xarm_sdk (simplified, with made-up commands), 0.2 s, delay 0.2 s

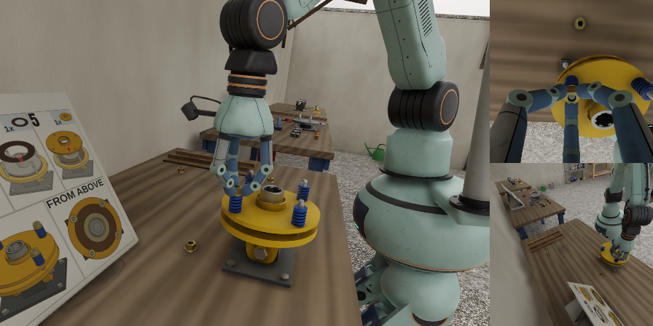R 332 368 970, -1 0 -100, -48 -88 1, 12, tips 0 -14 145, 13 7 146, -12 7 146. Base. Camera 230 812 1145, 20 -94 -28, -97 -24 11
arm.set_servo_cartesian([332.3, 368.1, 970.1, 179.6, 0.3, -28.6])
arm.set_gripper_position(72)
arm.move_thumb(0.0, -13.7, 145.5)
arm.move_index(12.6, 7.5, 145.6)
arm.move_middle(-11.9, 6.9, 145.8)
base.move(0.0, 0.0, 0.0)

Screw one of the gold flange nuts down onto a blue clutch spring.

arm.set_servo_cartesian([332.9, 368.2, 970.1, 179.7, 0.3, -28.5])
arm.set_gripper_position(122)
arm.move_thumb(0.0, -17.8, 145.6)
arm.move_index(15.8, 9.6, 145.6)
arm.move_middle(-15.2, 9.1, 146.0)
